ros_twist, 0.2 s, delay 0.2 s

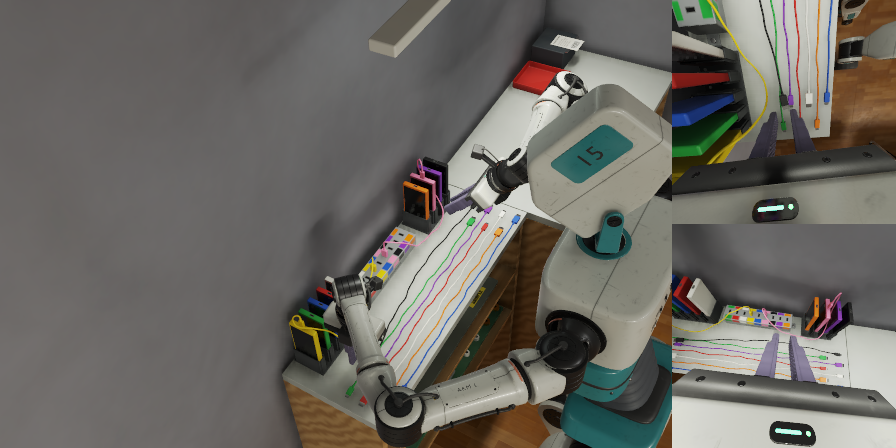R 441 -98 244, 64 0 -77, -1 -100 0, 19. L 476 288 72, 0 0 -100, -100 -7 0, 24. Base. Camera -139 1036 1544, 44 -53 -72, -83 -55 -11

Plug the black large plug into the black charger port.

right_twist: {linear: {x: 0.000, y: 0.000, z: 0.000}, angular: {x: 0.00, y: 0.00, z: 0.00}}
right_gripper: {position: 0.019}
left_twist: {linear: {x: -0.001, y: 0.000, z: -0.004}, angular: {x: 0.00, y: 0.00, z: 0.00}}
left_gripper: {position: 0.024}
cmd_vel: {linear: {x: 0.000, y: 0.000}, angular: {z: 0.00}}
